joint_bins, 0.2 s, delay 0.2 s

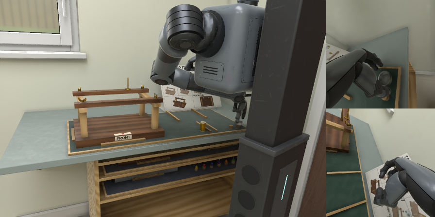R joints 15 82 -17 128 76 -56 12, 521 -261 240, -1 0 -100, 83 56 0, 14, tips 17 26 108, 26 68 109, 6 44 75, -13 40 66. L joints 63 -6 -101 96 22 -60 68, 220 -309 62, 0 0 -100, -39 92 0, 60, tips 17 -9 124, 27 -85 124, 6 -85 125, -13 -40 66. Torso joints 709. Base. Camera -419 670 432, 76 -58 -29, -60 -80 4

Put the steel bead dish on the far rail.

128 128 128 128 127 128 128 37 128 128 128 128 128 128 128 128 128 128 128 128 125 128 128 126 126 129 127 159 128 128 128 128 128 128 128 128 128 128 128 128 129 128 128 128
